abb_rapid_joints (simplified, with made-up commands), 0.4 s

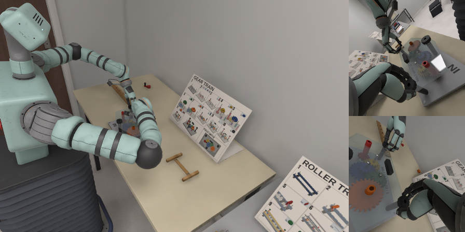R joints 65 58 -63 117 71 -71 63, 482 -108 96, -1 -1 -100, 82 57 -2, 29, tips 11 19 104, 21 60 105, 4 60 106. L joints 75 59 -74 101 115 -54 -17, 486 104 95, 0 1 -100, -16 99 1, 21, tips 11 -24 104, 20 -58 105, 4 -57 105. Torso joints 236. Base. Camera 48 -869 807, 50 64 -59, 82 -57 7
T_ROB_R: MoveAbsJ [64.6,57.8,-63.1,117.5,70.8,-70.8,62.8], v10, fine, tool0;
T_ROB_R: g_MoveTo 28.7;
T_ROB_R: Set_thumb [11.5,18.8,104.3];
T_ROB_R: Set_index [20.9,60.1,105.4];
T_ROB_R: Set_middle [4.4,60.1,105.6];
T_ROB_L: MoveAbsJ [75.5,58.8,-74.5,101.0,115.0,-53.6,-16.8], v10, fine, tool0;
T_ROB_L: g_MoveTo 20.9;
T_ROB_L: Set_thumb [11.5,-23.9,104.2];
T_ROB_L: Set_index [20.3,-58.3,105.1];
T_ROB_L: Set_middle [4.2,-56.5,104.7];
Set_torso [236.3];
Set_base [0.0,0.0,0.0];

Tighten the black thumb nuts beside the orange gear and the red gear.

T_ROB_R: MoveAbsJ [66.8,56.0,-61.6,99.6,116.0,-66.0,-18.0], v200, fine, tool0;
T_ROB_R: g_MoveTo 32.3;
T_ROB_R: Set_thumb [11.8,16.2,104.4];
T_ROB_R: Set_index [19.9,61.0,105.5];
T_ROB_R: Set_middle [5.5,61.2,105.5];
T_ROB_L: MoveAbsJ [77.7,44.5,-70.1,77.4,148.1,-96.4,-59.2], v300, fine, tool0;
T_ROB_L: g_MoveTo 6.5;
T_ROB_L: Set_thumb [14.1,-44.7,97.2];
T_ROB_L: Set_index [19.1,-47.2,102.2];
T_ROB_L: Set_middle [4.5,-47.6,101.9];
Set_base [0.0,0.1,0.0];
